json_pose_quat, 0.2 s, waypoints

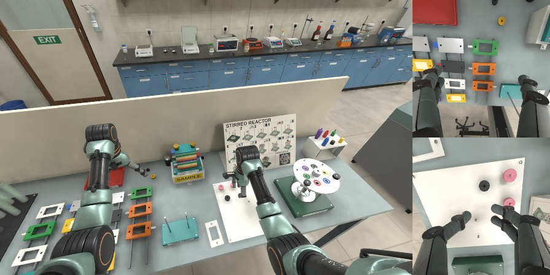R 509 -252 89, -2 2 -100, 100 -6 -2, 34, tips 0 -26 146, 12 25 146, -12 25 147. L 603 218 202, 0 0 -100, 0 -100 0, 126, tips 0 75 145, 12 -74 147, -12 -74 147. Base. Head -12 42. Camera 137 -18 795, 72 -16 -67, -21 -98 0
{"right": {"position": [0.509, -0.252, 0.089], "rotation": [0.014, -0.729, -0.684, 0.001], "gripper": 0.034, "thumb": [0.000, -0.026, 0.146], "index": [0.012, 0.025, 0.146], "middle": [-0.012, 0.025, 0.147]}, "left": {"position": [0.603, 0.218, 0.202], "rotation": [0.001, 1.000, 0.000, 0.002], "gripper": 0.126, "thumb": [0.000, 0.075, 0.145], "index": [0.012, -0.074, 0.147], "middle": [-0.012, -0.074, 0.147]}, "base": [0.000, 0.000, 0.000], "head": [-0.216, 0.737]}

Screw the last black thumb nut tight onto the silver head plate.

{"right": {"position": [0.515, -0.219, 0.056], "rotation": [0.003, -0.639, -0.770, 0.003], "middle": [-0.012, 0.024, 0.147]}, "left": {"position": [0.603, 0.218, 0.203], "rotation": [0.000, 1.000, 0.000, -0.001]}}
